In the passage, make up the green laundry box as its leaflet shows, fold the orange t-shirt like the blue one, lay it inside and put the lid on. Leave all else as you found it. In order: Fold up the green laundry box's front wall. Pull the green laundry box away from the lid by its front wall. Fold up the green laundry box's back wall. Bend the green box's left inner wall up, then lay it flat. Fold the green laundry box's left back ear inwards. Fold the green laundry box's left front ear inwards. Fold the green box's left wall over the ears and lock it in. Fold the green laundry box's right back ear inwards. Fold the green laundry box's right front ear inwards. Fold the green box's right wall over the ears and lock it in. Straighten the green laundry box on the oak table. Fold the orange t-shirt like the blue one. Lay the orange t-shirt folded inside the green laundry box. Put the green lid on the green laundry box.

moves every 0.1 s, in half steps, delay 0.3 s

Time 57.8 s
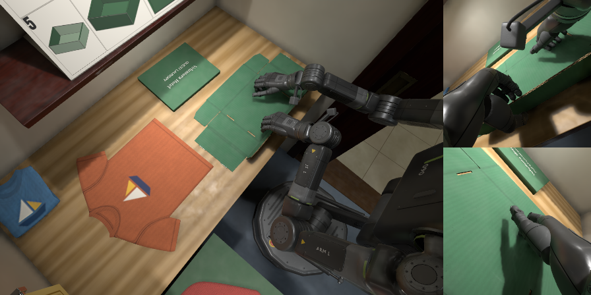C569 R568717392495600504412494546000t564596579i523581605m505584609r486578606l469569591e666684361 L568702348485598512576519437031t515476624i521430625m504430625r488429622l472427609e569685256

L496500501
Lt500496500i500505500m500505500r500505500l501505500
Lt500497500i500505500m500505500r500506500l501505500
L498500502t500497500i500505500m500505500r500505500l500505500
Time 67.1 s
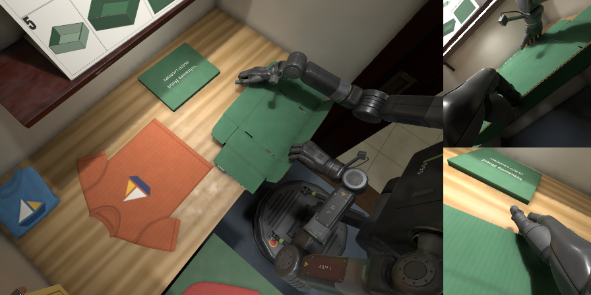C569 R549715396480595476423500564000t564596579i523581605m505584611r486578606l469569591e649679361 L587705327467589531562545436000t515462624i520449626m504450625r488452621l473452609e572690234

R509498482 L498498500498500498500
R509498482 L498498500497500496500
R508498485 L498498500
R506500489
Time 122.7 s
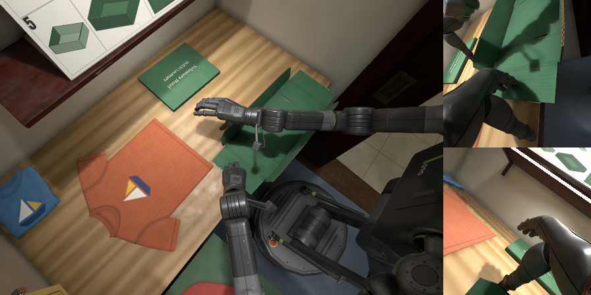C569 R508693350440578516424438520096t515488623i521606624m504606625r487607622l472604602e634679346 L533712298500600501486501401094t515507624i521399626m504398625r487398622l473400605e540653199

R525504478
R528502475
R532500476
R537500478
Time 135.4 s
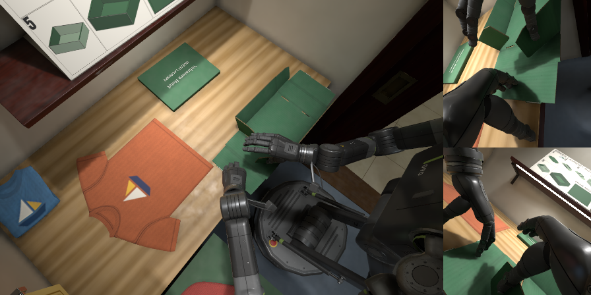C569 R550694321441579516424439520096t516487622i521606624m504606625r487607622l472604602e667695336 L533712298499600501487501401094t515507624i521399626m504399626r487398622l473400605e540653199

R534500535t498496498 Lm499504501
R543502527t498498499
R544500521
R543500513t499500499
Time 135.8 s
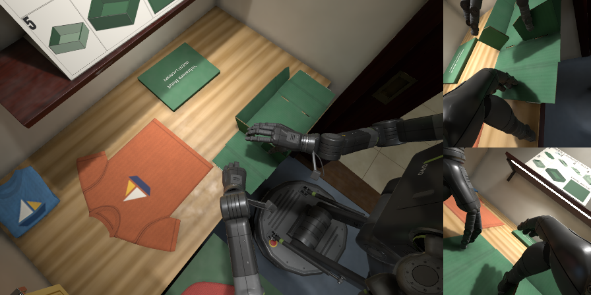C569 R553694330441579516424438520096t515487622i521606624m504606625r487607622l472604602e672693344 L533712298499600501487501401093t515507624i521399626m504399626r487398622l473400605e540653199

R538500510
R534502506
Rt500499500
Rt500498500 Lm499503502
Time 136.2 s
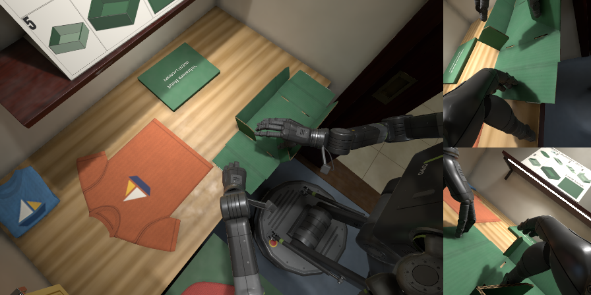C569 R561694334440579516424438520096t514485621i521606624m504606625r487607622l472604602e680692347 L533712298499600501487501401093t515507624i521399626m504399625r487398622l473400605e540653199

hold
hold
Lm500503501
R500500502t500499499
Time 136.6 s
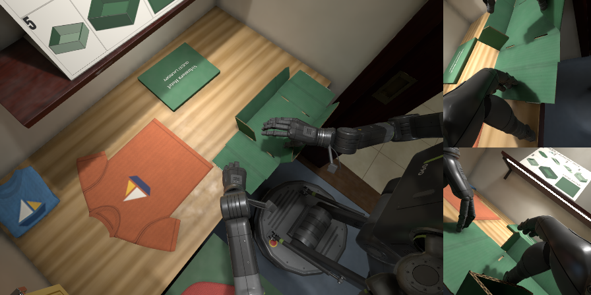C569 R566694334440579516424438520096t514485621i521606624m504606625r487607622l472604602e685691347 L533712298499600501487501401093t515507624i521399626m504399625r487398622l473400605e540653199

hold
R488496502t501500500
R470492501
R458488501498500500500
R453488500
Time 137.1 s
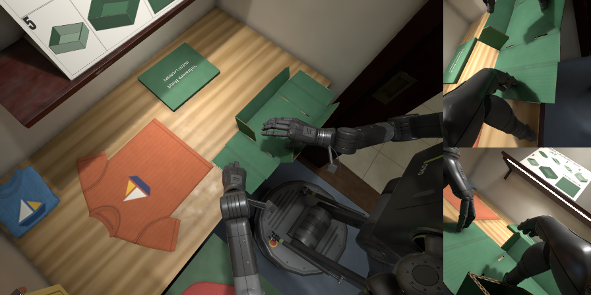C569 R566694334441579516424439520096t514485621i521606624m504606625r487607622l472604602e685691347 L533712298499600501487501401094t515507624i521399626m504399625r487398622l473400605e540653199

R457482497e450498504
R462476490t500501501
R467470485t500502502
R469470483t500506503i500496502m500499500r500498500l500499500 Lm499503502
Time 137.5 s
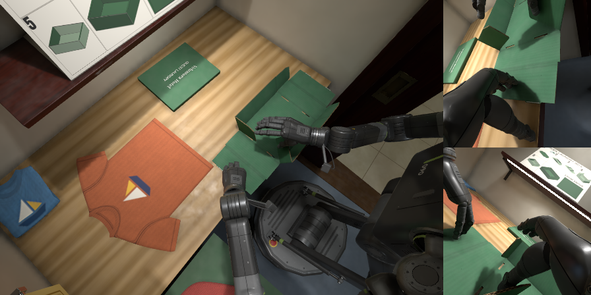C569 R559692334440579515424439520096t515485621i521606624m504606625r487607622l472604602e678692347 L533712298499600501487501401094t515507624i521399626m504399625r487398622l473400605e540653199

R474466490i500495502m500499500r500494500l500497502
R480462499t500512503i499491502m500497500
R485460507t500502501i500498501r500498500
R486458511t500507501i500498500r500496500l500498501 Lm499504502
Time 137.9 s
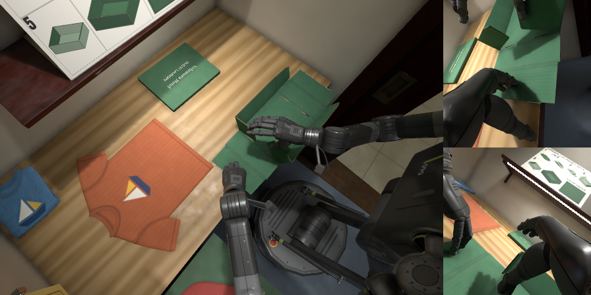C569 R552687331440579515424439521096t515488623i521605624m504606625r487607622l472604603e668692346 L533712298499600501487501401094t515507624i521399626m504399625r487398622l473400605e540653199

R502474522499500494500t500497499i500503499r500499500l500499500
R525492538496500487500t500503499i500496499m500495500r500495500l500496502
R541506552495502483500t499507499i500490499m500489500r500491500l500494503e524482549
R546508557495502481500t499511500i500489500m500488500r500488500l500495502
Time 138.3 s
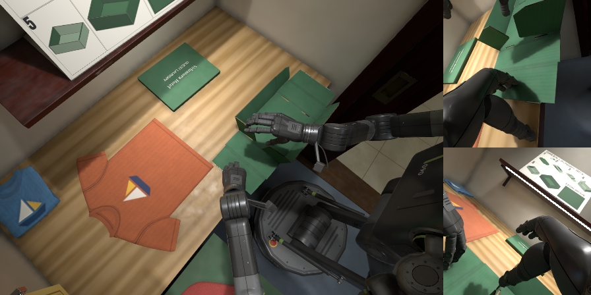C569 R548680331440579515424439520091t515496625i521599626m504603625r487601622l472601604e662690347 L533712298499600501487501401094t515507624i521399626m504399625r487398622l473400605e540653199

R546510555495502481500t500511500i500488500m500488500r500488500l501492503
R546510553495502481500t500512500i500487500m500488500r500488500l501489502
R546510553495502481500t500511500i500488500m500488500r500488500l500488501
R544510553494502479500t500509500i500495500m500489500r500495500
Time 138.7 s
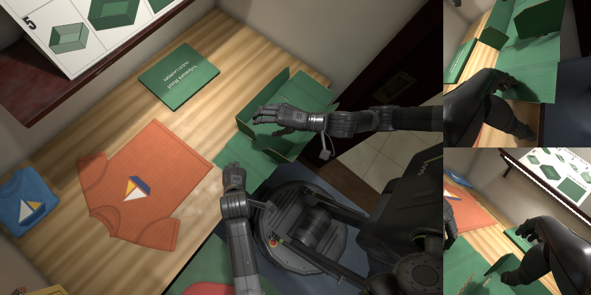C569 R555679339449585513418447523074t515503625i521590625m504593625r487591622l472594607e665687356 L533712298499600501487501401093t515507624i521399626m504399625r487398622l473400605e540653199

R544510555494502479500t500502500i500497500m500495500r500496500 Lm499503501
R544510555494502479500t500502500i500498500m500496500r500497500l499501499
R539518548495502481500t500503500i500496500m500496500r500495500l500498499
R529528542492502479500t500502500i500499500m500499500r500497500l500496500
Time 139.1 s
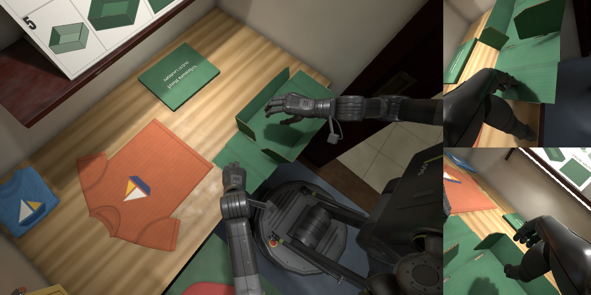C569 R565682349461591511412459525046t515516625i521576625m504579626r488578622l473579610e671683364 L533712298499600501487501401093t515507624i521399626m504399626r487398622l473400605e540653199

R524536536492502479500t501514497i500492499m500496499 Lm500502502
R522536537494502479500t500501500i500499500m500499500
R522536535494502479500t500499500
R520538535494502479500
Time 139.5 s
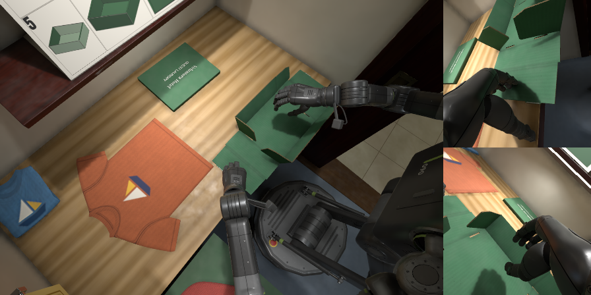C569 R573686358474596507408473528040t515519625i521573625m504574625r488573622l473577609e677678370 L533712298499600501487501401093t515507624i521399626m504399625r487398622l473400605e540653199

R517548528493502481500
R511560518495500485500e509498503 Lm499502501
R506570511496500487500e510502498
R504572511496500489500e507506493
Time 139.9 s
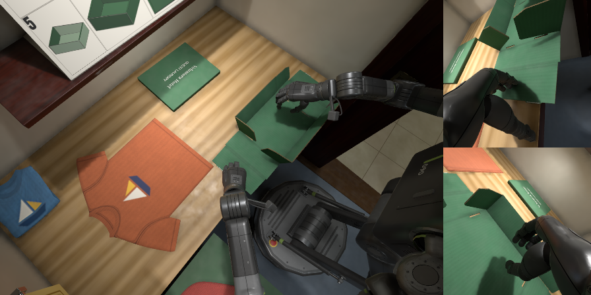C569 R579693365488599503405488530036t515522624i521572625m504573625r488573622l472575610e679676373 L533712298499600501487501401093t515507624i521399626m504399626r487398622l473400605e540653199

R503554508497500492500
R503526504499500496500
hold
Lm500501501
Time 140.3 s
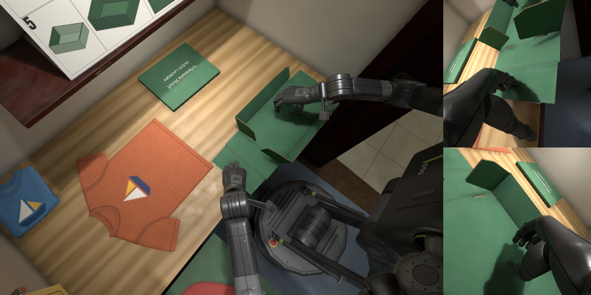C569 R581706368498600500405498530037t515521624i521572625m504573625r488573622l472575610e681676373 L533712298499600501487501401093t515507624i521399626m504399625r487398622l473400605e540653199

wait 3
R498500500
hold
hold
Lm499502502
hold
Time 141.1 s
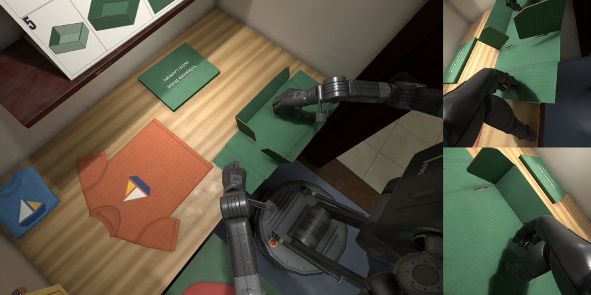C569 R581709368500600500405500530037t515521624i521572625m504573625r488573622l472575610e681677372 L533712298499600501487501401094t515507624i521399626m504399625r487398622l473400605e540653199

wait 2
R498504500 Lm499501502
R498508500
R500510500
R500510502
R498510502
R498510502
R498508502
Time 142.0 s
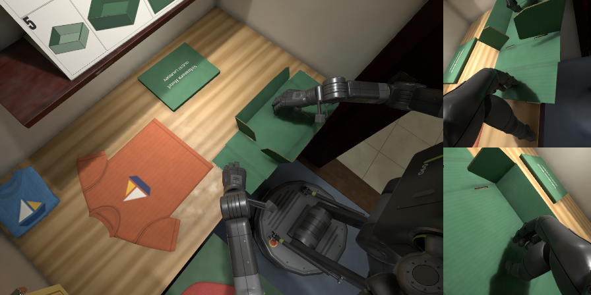C569 R581710368500600500405500531037t515521624i521572625m504573625r488573622l472575610e681677372 L533712298499600501487501401093t515507624i521399626m504399626r487398622l473400605e540653199

R500510502
R500514502 Lm499501501
R500516502i500501500
R498500502500500500500
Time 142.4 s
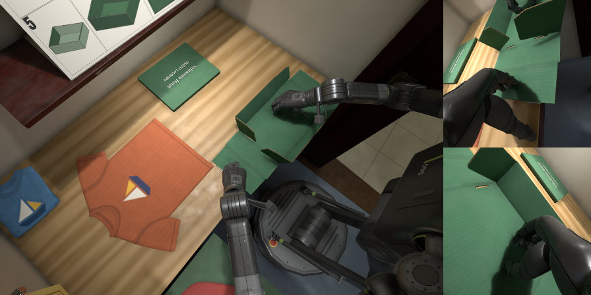C569 R581712368500600500405500530036t515521624i521572625m504572625r488573622l472575610e681677371 L533712298499600501487501401093t515507624i521399626m504399626r487398622l473400605e540653199

Lm500502501
R498502502500500500500
hold
hold
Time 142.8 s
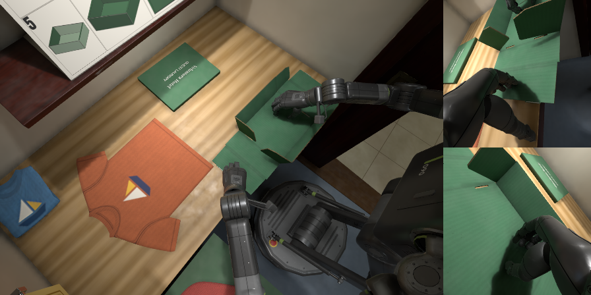C569 R581712368500600500405500530037t515521624i521572625m504573625r488573622l472575610e681677371 L533712298499600501487501401094t515507624i521399626m504398625r487398622l473400605e540653199

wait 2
R500506500500500498500
R500510500t500501501
R500516500m499500500
R502522500
R502524502t500501500
R502526502
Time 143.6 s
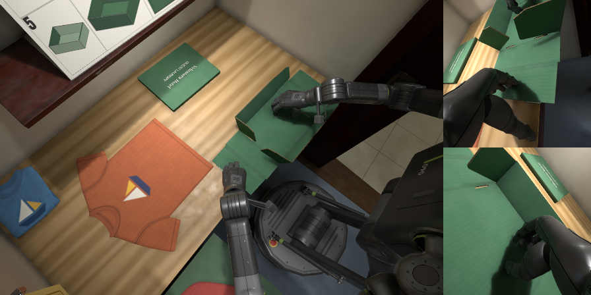C569 R581712368500600500405500530037t515521624i521573625m504573625r488573622l472575610e681677371 L533712298499600501487501401094t515507624i521399626m504399625r487398622l473400605e540653199

Rm501500500
R502526502
hold
Lm500503502
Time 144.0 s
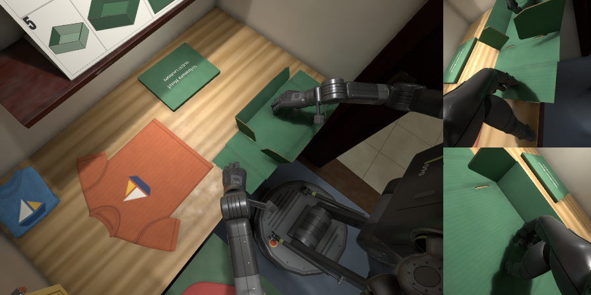C569 R581712368500600500405500530037t514521624i521572625m504572625r488573622l472575610e681677371 L533712298499600501487501401094t515507624i521399626m504398625r487398622l473400605e540653199

hold
Rt501502500 L500510500
R502528502 L502488502
L503466506
R504528501i500501501 L507444515m501503500
Ri500502501 L512436520500500498500m500499499
Rt502504501m500502501 L520434521510500496500
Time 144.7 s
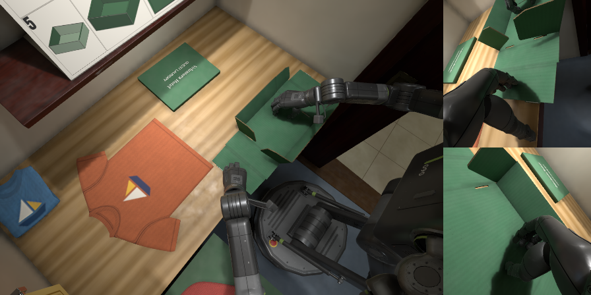C569 R580712368500600500405500530037t514520624i521571625m504572625r488573622l472575610e680677371 L533711297500600499487499401093t515507624i521399626m504400627r487398622l473400605e540653199

Ri500503501 L523440516519500495500m500498499
L519450503526500496500
Rt502504500 L512462490526500496500
Ri500503500 L509468482526500496500
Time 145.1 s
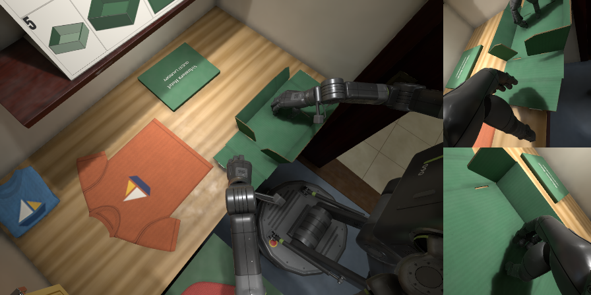C569 R580712368500600499405500530037t515520625i521571625m504572625r488573622l472575610e681677371 L536698301501600503487503401093t515507624i521399626m504400626r487398622l473400605e538650200

Rt502504499 L508472485522500496500
Ri500504500m499501500 L503484493514500498500
Rt502505500
L499500504
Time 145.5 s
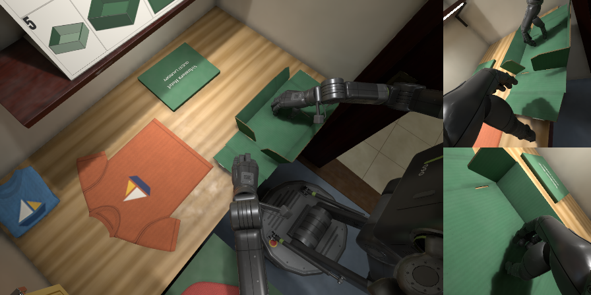C569 R581712368500600500405500530037t515520625i521572625m504573625r488573622l472575610e681677371 L539690299504598520487521403093t515507624i521399626m504399625r487398622l473400605e541645191

hold
hold
Ri501503501 L500506500506498499500
Rt503505500 L506514497518496499500
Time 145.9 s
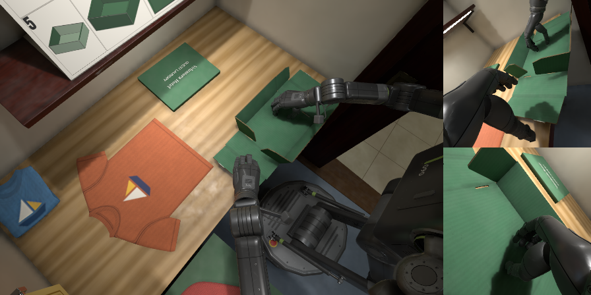C569 R581712368500600500405500530037t515520624i521573625m504573625r488573622l472575610e681677371 L540689298504597525487525404093t515507624i521399626m504399625r487398622l473400605e542643188

Rm500500501 L509522494528494497500
Rt502506500 L511524494532492497500
Ri500503501 L509524494532492497500
L509524494530490499500
